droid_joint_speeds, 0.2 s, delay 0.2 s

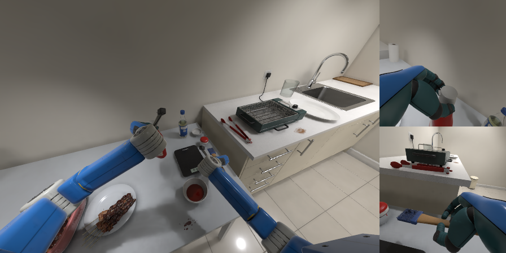R joints 19 15 -31 96 -25 -92 124, 606 -184 859, 56 9 -82, 15 -99 0, 4, tips 18 34 106, 18 61 108, 6 44 65. L joints 43 35 -39 128 -4 -115 135, 588 138 1134, 78 -25 -57, -31 -95 0, 32, tips 15 -23 124, 21 -71 126, 4 -69 125. Torso joints 675. Base. Head -3 38. Camera 142 -4 1479, 79 -4 -62, -5 -100 0

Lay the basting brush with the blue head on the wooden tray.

[0.02, 0.18, 0.02, 0.80, 0.30, -0.37, -0.53, 1.00, 0.001, 0.010, -0.005, 0.000, -0.005, -0.005, 0.000, 0.000, 0.000, 0.01, 0.00, 0.01, -0.01, 0.01, 0.00, -0.01, 0.82, 0.000, 0.000, 0.000, 0.000, 0.000, 0.000, 0.000, 0.000, 0.000, -0.004, 0.000, 0.000, 0.00, 0.00, 0.00]
